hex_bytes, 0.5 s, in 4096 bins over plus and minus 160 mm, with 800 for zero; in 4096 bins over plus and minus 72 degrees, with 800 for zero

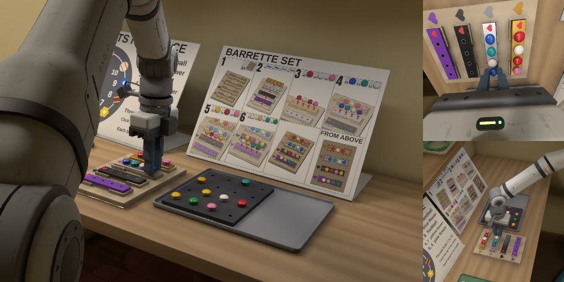R -96 379 964, 0 100 -1, 49 1 87, 16. Camera 419, 2 31 95, 100 -8 0

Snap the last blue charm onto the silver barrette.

80380B7F2800800800BBA
